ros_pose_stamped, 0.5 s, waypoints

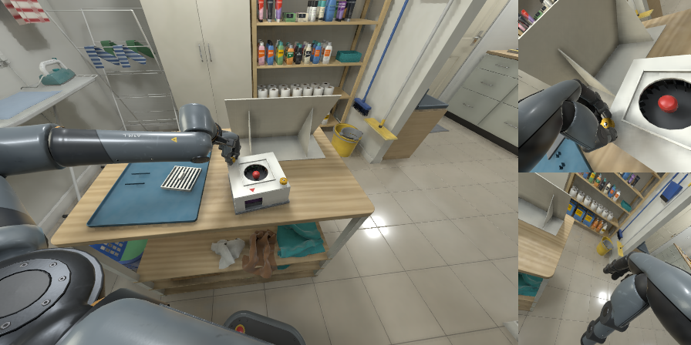R 380 -418 372, 1 0 -100, 100 0 1, 96, tips 17 -13 122, 29 106 123, 6 107 125, -18 107 121. L 559 234 108, 0 0 -100, -99 12 0, 15, tips 20 -31 123, 25 -63 124, 6 -61 124, -14 -43 57. Base. Head 15 45. Camera 128 21 511, 68 18 -71, 25 -97 0
right_pose: {position: {x: 0.3799, y: -0.4177, z: 0.3720}, orientation: {x: 0.705, y: 0.709, z: 0.003, w: 0.004}}
right_gripper: {position: 0.0960}
right_thumb: {thumb_x: 0.0169, thumb_y: -0.0127, thumb_z: 0.1219}
right_index: {index_x: 0.0291, index_y: 0.1060, index_z: 0.1235}
right_middle: {middle_x: 0.0056, middle_y: 0.1070, middle_z: 0.1246}
right_ring: {ring_x: -0.0180, ring_y: 0.1068, ring_z: 0.1211}
left_pose: {position: {x: 0.5591, y: 0.2342, z: 0.1076}, orientation: {x: -0.663, y: 0.748, z: -0.001, w: 0.001}}
left_gripper: {position: 0.0147}
left_thumb: {thumb_x: 0.0204, thumb_y: -0.0311, thumb_z: 0.1232}
left_index: {index_x: 0.0250, index_y: -0.0632, index_z: 0.1239}
left_middle: {middle_x: 0.0056, middle_y: -0.0614, middle_z: 0.1236}
left_ring: {ring_x: -0.0135, ring_y: -0.0426, ring_z: 0.0565}
base: {forward: 0.0000, left: 0.0000, turn_left: 0.000}
head: {pan: 0.254, tilt: 0.790}

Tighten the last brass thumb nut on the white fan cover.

right_pose: {position: {x: 0.3805, y: -0.4185, z: 0.3715}, orientation: {x: 0.705, y: 0.709, z: 0.003, w: 0.003}}
right_thumb: {thumb_x: 0.0168, thumb_y: -0.0127, thumb_z: 0.1219}
right_index: {index_x: 0.0291, index_y: 0.1059, index_z: 0.1235}
left_pose: {position: {x: 0.5592, y: 0.2348, z: 0.1075}, orientation: {x: -0.623, y: 0.782, z: -0.001, w: 0.002}}
left_gripper: {position: 0.0003}
left_thumb: {thumb_x: 0.0194, thumb_y: -0.0462, thumb_z: 0.1182}
left_index: {index_x: 0.0240, index_y: -0.0565, index_z: 0.1220}
left_middle: {middle_x: 0.0056, middle_y: -0.0570, middle_z: 0.1217}
left_ring: {ring_x: -0.0133, ring_y: -0.0419, ring_z: 0.0570}
base: {forward: 0.0000, left: -0.0001, turn_left: -0.001}
